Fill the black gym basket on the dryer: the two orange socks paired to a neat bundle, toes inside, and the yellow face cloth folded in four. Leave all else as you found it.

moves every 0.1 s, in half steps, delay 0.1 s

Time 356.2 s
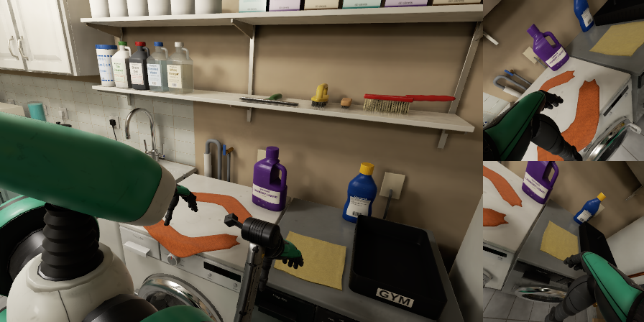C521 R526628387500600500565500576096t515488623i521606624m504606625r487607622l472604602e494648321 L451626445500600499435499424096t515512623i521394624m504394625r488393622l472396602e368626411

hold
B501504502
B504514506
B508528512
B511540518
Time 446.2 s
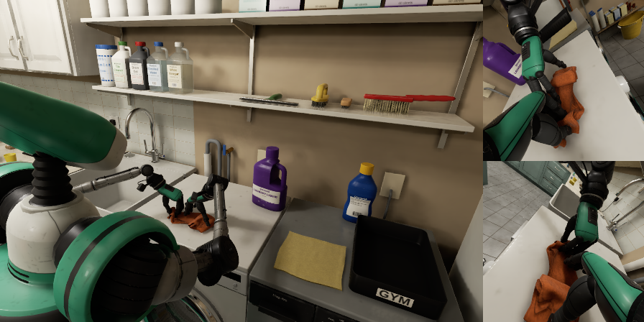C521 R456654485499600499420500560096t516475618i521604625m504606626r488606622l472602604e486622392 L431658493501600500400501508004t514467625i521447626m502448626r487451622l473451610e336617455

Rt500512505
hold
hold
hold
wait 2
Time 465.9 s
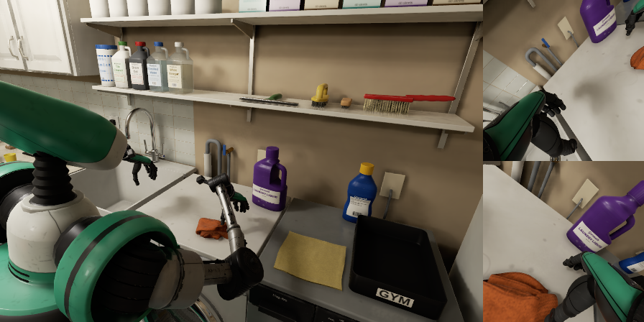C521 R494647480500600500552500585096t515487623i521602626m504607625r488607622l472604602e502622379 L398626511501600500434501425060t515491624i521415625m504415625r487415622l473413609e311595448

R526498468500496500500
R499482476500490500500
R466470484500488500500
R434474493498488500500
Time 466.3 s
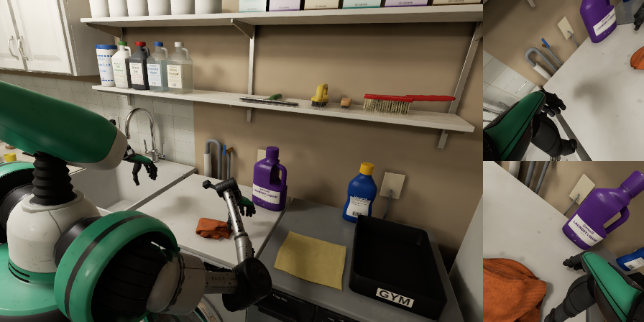C521 R499647474500600500549500587096t515487623i521602626m504607625r488607622l472604602e506623372 L398626511501600500434501425060t515491624i521415625m504415625r487415622l473413609e311595448

R419488499498490500500
R421496500500492500500
R433498499500494500500
R462500499
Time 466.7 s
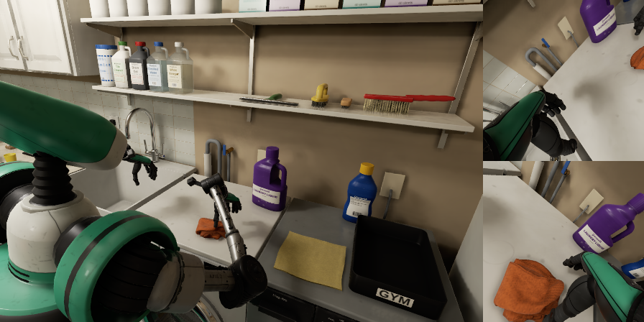C521 R484643473500600500543500590096t515487623i521602626m504607625r488607622l472604602e503624375 L398626511501600500434501425060t515491624i521415625m504415625r487415622l473413609e311595448

R486500500
hold
hold
hold
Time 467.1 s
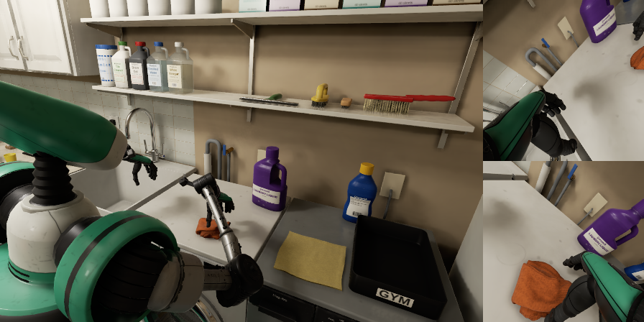C521 R479643473500600500542500591096t515487623i521602626m504607625r488607622l472604602e502625377 L398626511501600500434501425060t515491624i521415625m504415625r487415622l473413609e311595448

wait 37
R498502500
R492516497500498500500
R483532496
R483542496
R488546498500500502500
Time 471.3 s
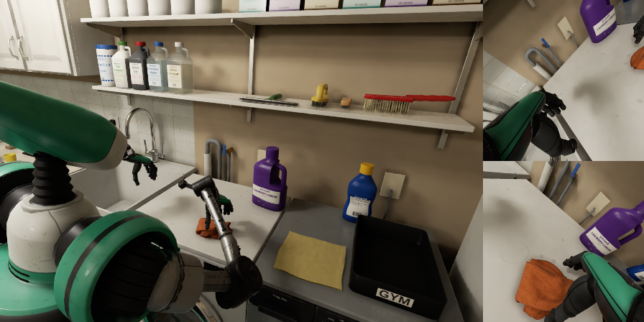C521 R478646473500600500541500591096t515487623i521602626m504607625r488607622l472604602e501626376 L398626511501600500434501425060t515491624i521415625m504415625r487415622l473413609e311595448

R494546499
R498542498
R500526500
R500512500
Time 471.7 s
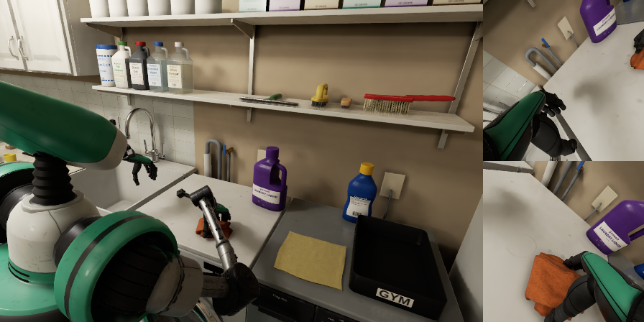C521 R475656472499600500541501591096t515487623i521602626m504607625r488607622l472604602e499630374 L398626511501600500434501425060t515491624i521415625m504415625r487415622l473413609e311595448

Ri500505498
Ri500506498
Ri500506498
Ri500506498m501500500
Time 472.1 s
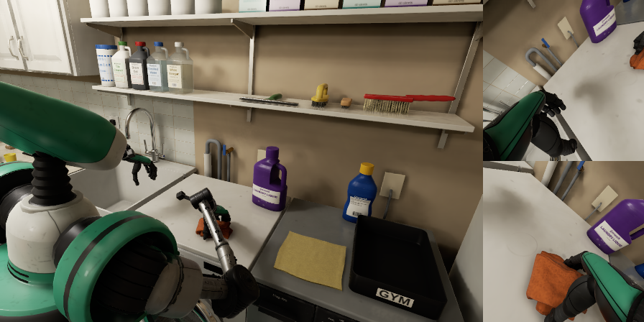C521 R475657472500600501541499591096t515487623i521602625m504607625r488607622l472604602e499630373 L398626511501600500434501425060t515491624i521415625m504415625r487415622l473413609e311595448

hold
Ri500501500
Ri500498501m500499501
Rt500509501i500494502m500495500r500496500l500498501
Rt500510501i500493502m500494500r500495500l501497502
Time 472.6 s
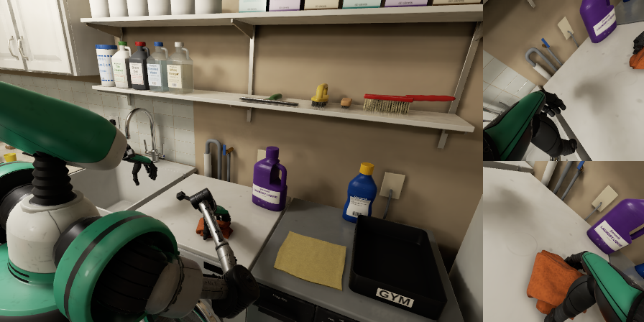C521 R475657472500600501541499591096t515488623i521608624m504607625r488606622l472604602e499630373 L398626511501600500434501425060t515491624i521415625m504415625r487415622l473413609e311595448

Rt500509501m500494500r500495500
Rt499507501i500492501m500493501r500495500
Rt499507501m500493501r500495500l500498501
Rt500506500i500493500r500495500l500498501
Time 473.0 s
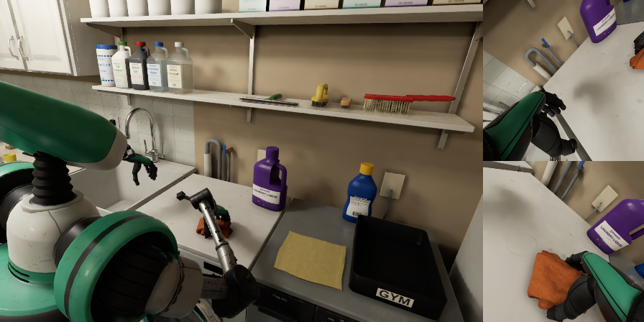C521 R475657472500600501541499591085t515499624i521600625m504600625r488599622l472601604e499630373 L398626511501600500434501425060t515491624i521416625m504415625r487415622l473413609e311595448

Ri500494500m500495500r500495500l500498501
Rt500503499i500494500m500495500r500495500
Rt500505500i500494500m500494500r500495500
Rt500506500i500494500m500494500r500495500l500499501
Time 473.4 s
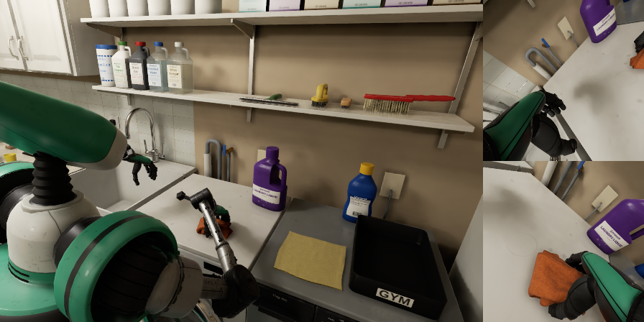C521 R475657473500600501541499591074t515505624i521593625m504596625r488593621l472599605e499630373 L398626511501600500434501425060t515491624i521415625m504415625r487415622l473413609e311595448

Rt500506500i500493500m500494500r500495500
R500502498i500493500m500494500r499495500l500497501
Rt500505500i500493500m500494501r499495500l500495502
Rt500505500i500494500m500494501r500495500l500495502
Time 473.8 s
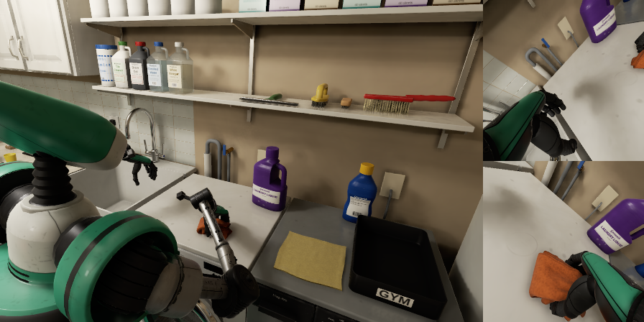C521 R475657472500600500541500591063t515510624i521585625m504590624r487587621l473595607e499630373 L398626511501600500434501425060t515491624i521415625m504415625r487415622l473413609e311595448

Ri500494500r500495500l500494501
R500504498t500504500i500495500m500495500r500495500l499495501
Ri500495500m500495500r500495500l499497500
Rt500503500i501496500m500495500r500495500l499501499
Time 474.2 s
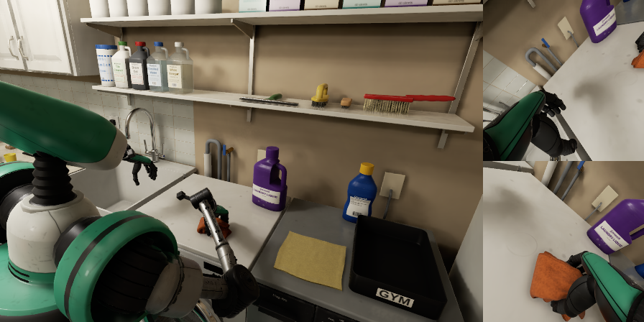C521 R475657472500600501541500591054t515514624i520579625m504588625r487581621l473585610e499630373 L398626511501600500434501425060t515491624i521415625m504415625r487415622l473413609e311595448

Rt500504500i501495500m500495500r500495500l499503498
Rm500495500r500495500l499504498
Rt500504500i500496500m500495500r500495500
Rt500504500i500496500m500495500r500495500l499508498
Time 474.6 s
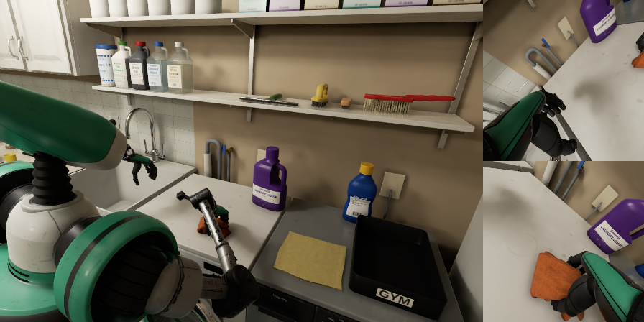C521 R475657472500600500541500591047t515516624i521574625m504583625r487575622l473582611e499630373 L398626511501600500434501425060t515491624i521415625m504415625r487415622l473413609e311595448

Rt500504500i500496500m500495500r500495500
Rt500504500i500496500m500496500r500495500
Rt500504500i500496500m500496500r500495500
R500502500t500505500i500495500m500496500r500495500
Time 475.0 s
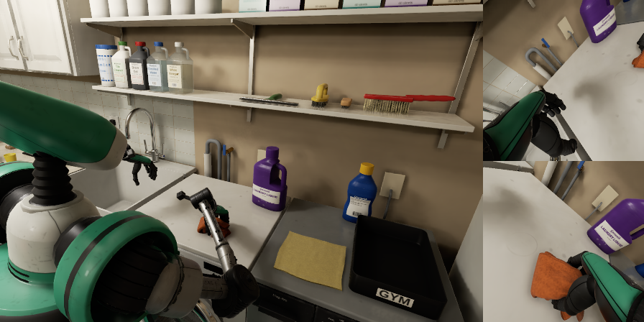C521 R475657472499600500541500591041t515518624i521572625m504577625r487569622l472590609e499630373 L398626511501600500434501425060t515491624i521415625m504415625r487415622l473413609e311595448

Rm500496501r500495500
R500504498t500505500i500495500m500496501r500495500
Rt500505500i500494500m500495500r500494500
Rt500505500i500494500m500495500r500494500
